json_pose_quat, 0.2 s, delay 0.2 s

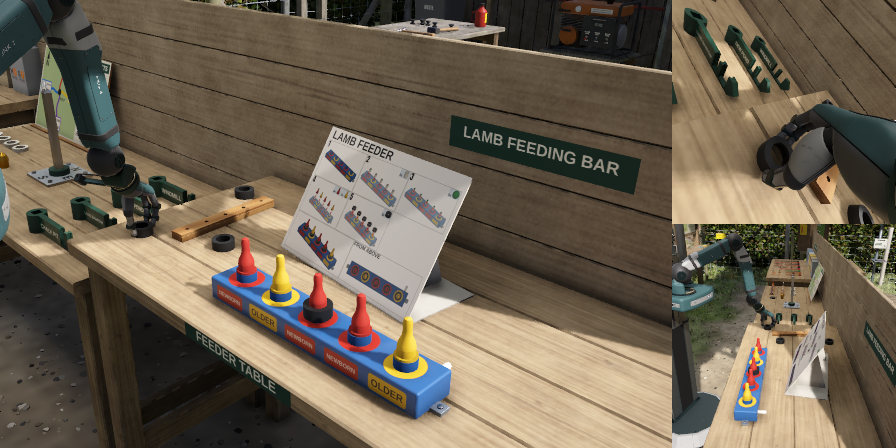R 429 358 21, 0 0 -100, 74 68 0, 46, tips 15 14 124, 24 75 125, 6 75 125. Base. Camera 168 -1169 698, 42 81 -41, 89 -45 1
{"arm": {"position": [0.429, 0.358, 0.021], "rotation": [0.001, 0.403, 0.915, 0.001], "gripper": 0.046, "thumb": [0.015, 0.014, 0.124], "index": [0.024, 0.075, 0.125], "middle": [0.006, 0.075, 0.125]}, "base": [0.000, 0.000, 0.000]}

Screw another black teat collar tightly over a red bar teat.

{"arm": {"position": [0.438, 0.328, 0.066], "rotation": [0.001, 0.429, 0.903, 0.001], "gripper": 0.032, "thumb": [0.016, 0.027, 0.122], "index": [0.023, 0.067, 0.124], "middle": [0.006, 0.068, 0.124]}, "base": [0.000, 0.000, 0.001]}
